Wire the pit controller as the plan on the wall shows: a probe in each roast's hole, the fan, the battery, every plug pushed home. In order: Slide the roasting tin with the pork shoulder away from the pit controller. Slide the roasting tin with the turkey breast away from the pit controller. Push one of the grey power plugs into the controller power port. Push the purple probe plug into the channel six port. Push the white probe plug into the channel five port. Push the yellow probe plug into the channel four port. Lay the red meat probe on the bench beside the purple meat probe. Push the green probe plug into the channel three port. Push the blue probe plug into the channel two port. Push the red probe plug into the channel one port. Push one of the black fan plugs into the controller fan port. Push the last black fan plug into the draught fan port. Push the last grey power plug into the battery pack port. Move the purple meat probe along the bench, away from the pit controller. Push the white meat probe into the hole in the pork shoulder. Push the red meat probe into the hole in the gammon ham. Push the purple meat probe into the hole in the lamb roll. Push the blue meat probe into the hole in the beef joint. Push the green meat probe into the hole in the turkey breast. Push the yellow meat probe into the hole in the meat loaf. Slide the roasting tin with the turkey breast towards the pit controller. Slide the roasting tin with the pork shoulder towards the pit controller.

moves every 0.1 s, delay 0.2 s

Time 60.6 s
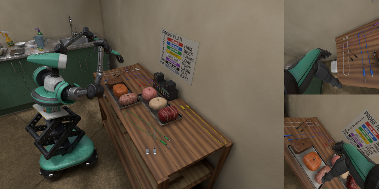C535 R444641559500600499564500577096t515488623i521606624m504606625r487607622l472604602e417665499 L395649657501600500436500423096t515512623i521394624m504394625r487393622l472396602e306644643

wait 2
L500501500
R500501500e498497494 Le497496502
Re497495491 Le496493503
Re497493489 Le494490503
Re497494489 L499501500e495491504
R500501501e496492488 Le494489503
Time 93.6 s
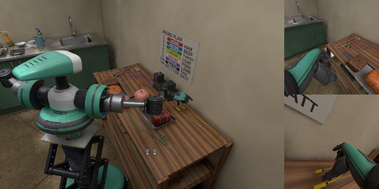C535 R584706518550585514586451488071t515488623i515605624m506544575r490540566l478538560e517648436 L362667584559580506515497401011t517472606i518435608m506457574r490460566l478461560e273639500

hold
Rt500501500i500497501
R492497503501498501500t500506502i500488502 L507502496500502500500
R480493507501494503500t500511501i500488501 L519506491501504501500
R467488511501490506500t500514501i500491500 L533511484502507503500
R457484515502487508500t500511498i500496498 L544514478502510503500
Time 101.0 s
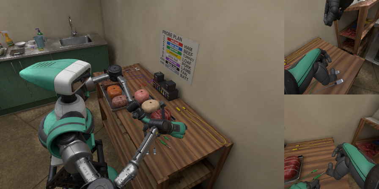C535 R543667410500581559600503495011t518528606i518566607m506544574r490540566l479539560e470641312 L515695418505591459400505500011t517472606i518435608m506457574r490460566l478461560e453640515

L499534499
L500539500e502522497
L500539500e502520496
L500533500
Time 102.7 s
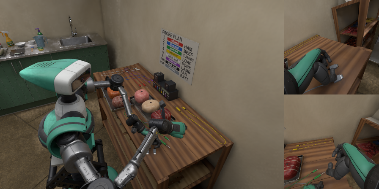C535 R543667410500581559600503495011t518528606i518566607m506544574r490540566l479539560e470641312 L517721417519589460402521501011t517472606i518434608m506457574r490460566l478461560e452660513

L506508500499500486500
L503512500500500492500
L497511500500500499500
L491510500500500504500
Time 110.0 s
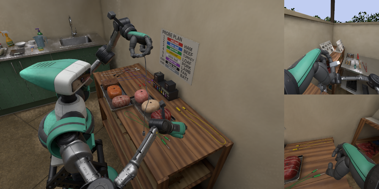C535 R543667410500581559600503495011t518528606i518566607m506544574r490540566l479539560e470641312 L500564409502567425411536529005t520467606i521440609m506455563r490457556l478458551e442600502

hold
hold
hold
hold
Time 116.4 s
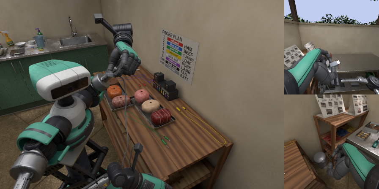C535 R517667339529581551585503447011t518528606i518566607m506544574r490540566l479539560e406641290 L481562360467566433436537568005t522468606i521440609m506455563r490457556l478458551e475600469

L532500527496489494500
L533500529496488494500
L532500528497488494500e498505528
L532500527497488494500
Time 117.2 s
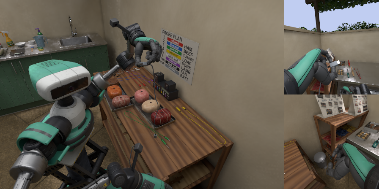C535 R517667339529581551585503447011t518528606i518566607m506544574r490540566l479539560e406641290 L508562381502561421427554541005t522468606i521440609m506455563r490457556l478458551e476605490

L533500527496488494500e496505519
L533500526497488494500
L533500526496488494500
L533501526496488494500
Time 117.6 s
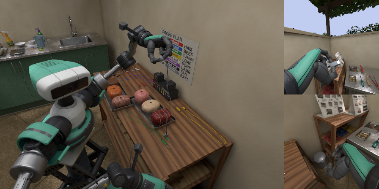C535 R517667339529581551585503447011t518528606i518566607m506544574r490540566l479539560e406641290 L523562392520556420426562525005t522468606i521440609m506455563r490457556l478458551e475608497

L533500527496487494500
L533500527496487493500
L533500526496488493500
L533500526496488494500e498505508
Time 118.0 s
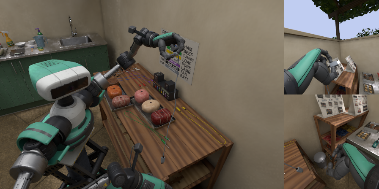C535 R517667339529581551585503447011t518528606i518566607m506544574r490540566l479539560e406641290 L537562403538549422429570509005t522468606i521440609m506455563r490457556l478458551e474611502

L533500526496488494500
L533500526496488494500
L533501525496488494500
L533500526496487494500
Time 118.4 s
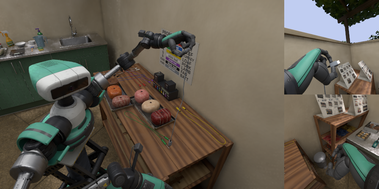C535 R517667339529581551585503447011t518528606i518566607m506544574r490540566l479539560e406641290 L551562414555541427435576494005t522468606i521440609m506455563r490457556l478458551e474614505

L533500526496487493500t500486493i500514492
L533500526496488493500t500488494i500512493
L533500525496488493500t501485492i502514491e505507497
L534500526496488494500t501482490i503516490
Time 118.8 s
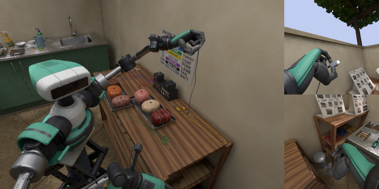C535 R517667339529581551585503447011t518528606i518566607m506544574r490540566l479539560e406641290 L565562425570532436444580479005t521468607i518441608m506455563r490457556l478458551e476617505

L534501525496488494500t501480488i504518488
L533505525496488494500t502478487i505520487
L532510524496489494500t502476484i505522484
L528520521497493496500t502475483i506523483
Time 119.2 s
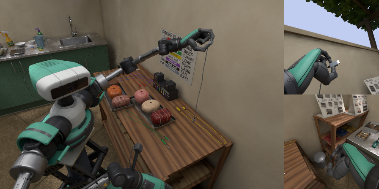C535 R517667339529581551585503447011t518528606i518566607m506544574r490540566l479539560e406641290 L579563435582523447455583467005t521468607i518441608m506455563r490457556l478458551e479620502

L522529517
L514537512t501476485i505522485e502522510
L506541506t501480488i504518488m500500499r500499499l500500499e499521513
L501543502t500485491i503514491m500499498r500499498l500499498
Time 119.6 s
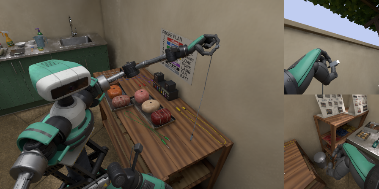C535 R517667339529581551585503447011t518528606i518566607m506544574r490540566l479539560e406641290 L589573442585519451460584463005t521467607i518440608m506455563r490457556l478458551e481628503

L500545501500499500500t500488493i502512493l500500499
L498542504t500487493i502513493m501500500r500501500
L497542507499499500500t500484491i503515491m500501501l501501501
L494540512497496502500t500481489i504517489e491519515
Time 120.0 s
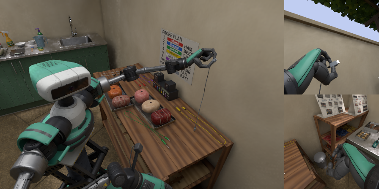C535 R517667339529581551585503447011t518528606i518566607m506544574r490540566l479539560e406641290 L589591443586518452461584462005t521467607i518441609m506454561r490456554l478458550e480639508

L492538515495493505500t500479487i504519487e491513514
L489534518493489508500t501477485i504522485e491509513
L488535520492486510500t501475483i505523483e493510510
L488532522491484510500i505523483e493507509
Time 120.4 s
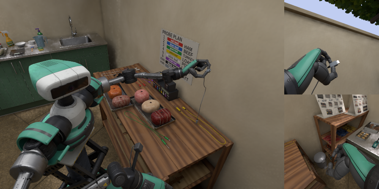C535 R517667339529581551585503447011t518528606i518566607m506544574r490540566l479539560e406641290 L586607450589520459460579453005t521467607i518440609m506455562r490457555l478458550e477645514

L488532524491484510500
L487532525490484510500
L487531525490484511500
L487531525491484511500
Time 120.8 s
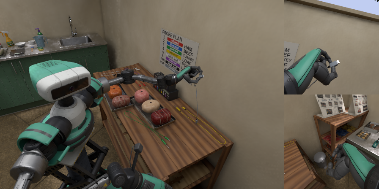C535 R517667339529581551585503447011t518528606i518566607m506544574r490540566l479539560e406641290 L581620460593528475463566435004t521467607i518440609m506455562r490457555l478458550e474649517

L488531524491484511500
L488531524491484511500e498502502
L488531524490484511500
L487531525491484510500
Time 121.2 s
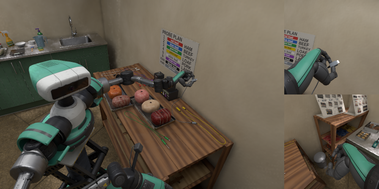C535 R517667339529581551585503447011t518528606i518566607m506544574r490540566l479539560e406641290 L576633471592539491470552420004t521467607i518440609m506455562r490457555l478458550e473651518

L488530524491484510500
L490525520492486509500
L493519515494490507500
L496511508497494504500
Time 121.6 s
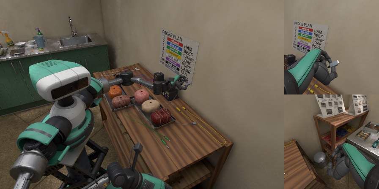C535 R517667339529581551585503447011t518528606i518566607m506544574r490540566l479539560e406641290 L571645481587550504483538409004t521467607i518440609m506455562r490457555l478458550e473653519

L499503503499498502500t500477484i505522484
Lt499481488i504519488r500499499l500499500
L500499500t499485491i503515491m500499499l500499499
Lt498488493i502512493
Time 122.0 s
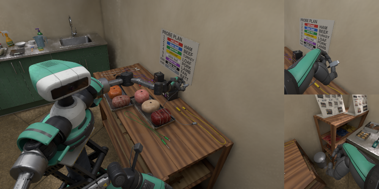C535 R517667339529581551585503447011t518528606i518566607m506544574r490540566l479539560e406641290 L570648483585553507486535407004t521467607i518440609m506455562r490457555l478458550e473653518

Ll501500500
Lm500501501r500500501
hold
L496499507499498501500
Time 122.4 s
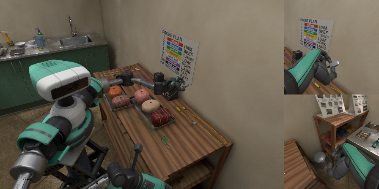C535 R517667339529581551585503447011t518528606i518566607m506544574r490540566l479539560e406641290 L570648483585553507486535407005t520467607i518440609m506454561r490456555l478458550e473653518

L490499519497495503500
L484499533495492505500
L479499544493489507500e482492518
L475499551492487508500e479489520
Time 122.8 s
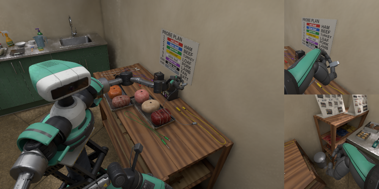C535 R517667339529581551585503447011t518528606i518566607m506544574r490540566l479539560e406641290 L566648490582556510490531405005t519467606i518440609m506455562r490456555l478458550e470653521

L474497553492486509500t500485491i503515491l500501501
L475503552492487509500t501483490i504517489
L477509550492487509500t501481488i504519487
L479522545492486509500t501481489
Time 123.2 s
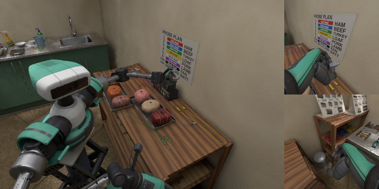C535 R517667339529581551585503447011t518528606i518566607m506544574r490540566l479539560e406641290 L556648511573567517505520402004t519467606i520440609m506455562r490456556l478458551e461649529

L482534539492486509500
L486544531492486509500t502478486i505521485
L489550525492486509500t502479487i505521486
L491553521492487509500t501478486
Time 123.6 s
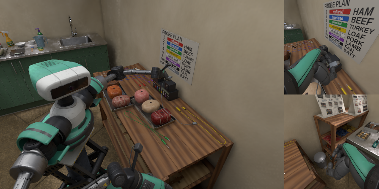C535 R517667339529581551585503447011t518528606i518566607m506544574r490540566l479539560e406641290 L548661528560577522522510403005t519467606i518440609m506455562r490456556l478459551e454649534

L492554518492487508500t501479487
L493555517492487508500t501478486e505505497
L493555516492486509500t501476484i505523483e507508495
L494554516492487508500t502475483i506524482e508511494
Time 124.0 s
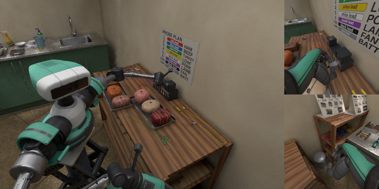C535 R517667339529581551585503447011t518528606i518566607m506544574r490540566l479539560e406641290 L544684536546586523539503408005t520467607i518440609m506455562r490456556l478459551e454652533

L495556515493489508500e508514493
L496554514495492505500t501475483e507512494
L499551510497496503500
L501543507
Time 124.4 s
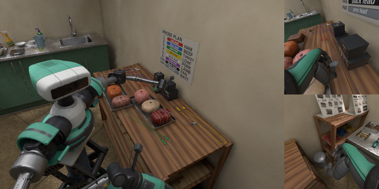C535 R517667339529581551585503447011t518528606i518566607m506544574r490540566l479539560e406641290 L542707542534592521553499415004t520467607i518440609m506455562r490456556l478459551e457657531

L502534504500500500500
L501520502
L501509500
L500501500t500479486i505521486l500499500
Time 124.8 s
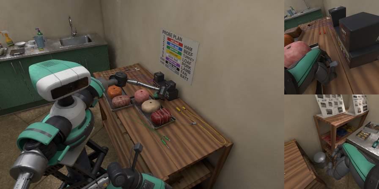C535 R517667339529581551585503447011t518528606i518566607m506544574r490540566l479539560e406641290 L542721544533592520554499416004t520467607i518440609m506455562r490456556l478459551e459661529

Lt500483489i504518489m500499499r499500498l500499499
Lt499487492i503514492
Lt499488493i503513493r500500499
Lr500500501
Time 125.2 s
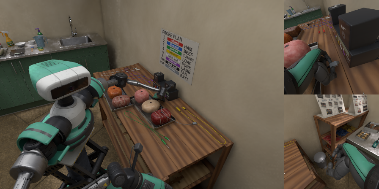C535 R517667339529581551585503447011t518528606i518566607m506544574r490540566l479539560e406641290 L542722544533592520554499416005t520467607i518440609m506454562r490456555l478458550e459661529

L500499500
hold
Lm500501501l501501501
hold
